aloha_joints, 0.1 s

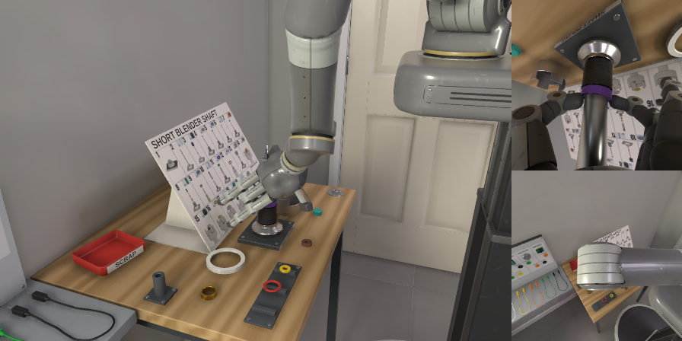R joints -65 72 -28 134 42 -28 -23, 444 25 876, 50 -41 -76, 61 79 -3, 38, tips 0 -32 157, 30 107 170, 0 29 159, -30 105 172. Torso joints 949. Base. Camera 139 885 1326, 33 -87 -38, -94 -35 -1
[-1.133, 1.254, -0.489, 2.344, 0.730, -0.497, -0.401, 0.25, 0.000, -0.032, 0.157, 0.030, 0.107, 0.170, 0.000, 0.029, 0.159, -0.030, 0.105, 0.172, 0.949, 0.000, 0.000, 0.000]

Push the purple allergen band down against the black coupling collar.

[-1.123, 1.278, -0.476, 2.327, 0.732, -0.508, -0.390, 0.16, 0.000, -0.024, 0.155, 0.030, 0.100, 0.174, 0.000, 0.015, 0.155, -0.030, 0.105, 0.172, 0.949, 0.000, 0.000, 0.000]
